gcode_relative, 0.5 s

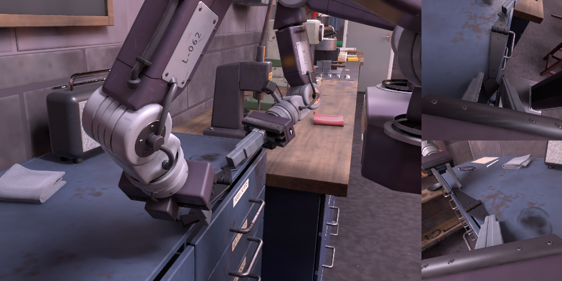R 403 -7 20, 42 81 -40, 89 -46 0, 0. L 391 252 17, 4 -70 -71, -100 -6 0, 36. Camera 174 762 300, 33 -90 -29, -94 -34 1

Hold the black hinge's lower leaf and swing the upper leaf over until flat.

T1 G91 G1 X-0.6 Y-2.2 Z12.1 A-1.2 B0.7 C0.2 S0.0
T2 G91 G1 X0.4 Y1.9 Z13.0 A0.0 B0.0 C0.0 S55.7
